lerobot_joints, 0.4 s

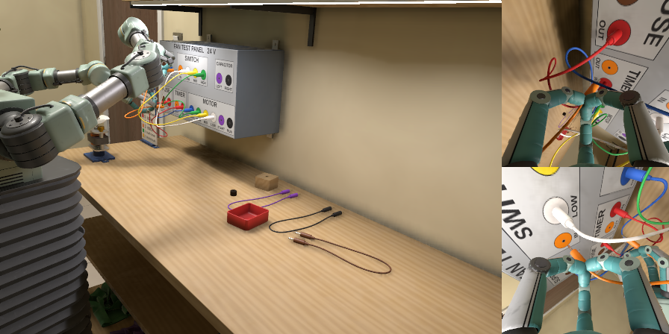R joints 112 2 -82 62 -138 81 72, 712 81 358, 79 23 -57, -59 58 -57, 1, tips 0 -7 130, 8 3 133, -9 3 133. L joints 96 42 -86 91 -111 47 46, 693 118 219, 66 -55 -51, 72 28 63, 1, tips 0 6 130, 8 -4 132, -9 -4 132. Torso joints 240. Base. Camera -404 -1156 533, 77 56 -31, 60 -80 5
{"right_j1.pos": 111.9, "right_j2.pos": 2.0, "right_j3.pos": -82.0, "right_j4.pos": 61.9, "right_j5.pos": -137.9, "right_j6.pos": 81.5, "right_j7.pos": 71.9, "right_grip.pos": 1, "right_thumb_x.pos": 0.0, "right_thumb_y.pos": -6.7, "right_thumb_z.pos": 129.7, "right_index_x.pos": 8.5, "right_index_y.pos": 3.3, "right_index_z.pos": 133.1, "right_middle_x.pos": -9.0, "right_middle_y.pos": 3.3, "right_middle_z.pos": 132.9, "left_j1.pos": 96.3, "left_j2.pos": 41.6, "left_j3.pos": -85.6, "left_j4.pos": 90.7, "left_j5.pos": -110.6, "left_j6.pos": 46.8, "left_j7.pos": 45.6, "left_grip.pos": 1, "left_thumb_x.pos": 0.0, "left_thumb_y.pos": 6.1, "left_thumb_z.pos": 130.0, "left_index_x.pos": 8.1, "left_index_y.pos": -4.1, "left_index_z.pos": 132.4, "left_middle_x.pos": -9.4, "left_middle_y.pos": -4.3, "left_middle_z.pos": 132.4, "t1.pos": 240.3, "forward.pos": 0.0, "left.pos": 0.0, "turn_left.pos": 0.0}

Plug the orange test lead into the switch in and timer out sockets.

{"right_j1.pos": 111.9, "right_j2.pos": 1.9, "right_j3.pos": -82.0, "right_j4.pos": 62.0, "right_j5.pos": -138.1, "right_j6.pos": 81.4, "right_j7.pos": 72.0, "right_grip.pos": 0, "right_thumb_x.pos": 0.0, "right_thumb_y.pos": -1.4, "right_thumb_z.pos": 126.6, "right_index_x.pos": -6.2, "right_index_y.pos": -3.0, "right_index_z.pos": 121.6, "right_middle_x.pos": 4.9, "right_middle_y.pos": -2.9, "right_middle_z.pos": 121.5, "left_j1.pos": 95.4, "left_j2.pos": 37.8, "left_j3.pos": -84.8, "left_j4.pos": 83.6, "left_j5.pos": -108.1, "left_j6.pos": 45.9, "left_j7.pos": 41.5, "left_grip.pos": 0, "left_thumb_x.pos": 0.0, "left_thumb_y.pos": -0.3, "left_thumb_z.pos": 125.9, "left_index_x.pos": -5.5, "left_index_y.pos": 3.2, "left_index_z.pos": 121.4, "left_middle_x.pos": 3.3, "left_middle_y.pos": 1.7, "left_middle_z.pos": 122.2, "t1.pos": 240.3, "forward.pos": 0.0, "left.pos": 0.0, "turn_left.pos": 0.0}
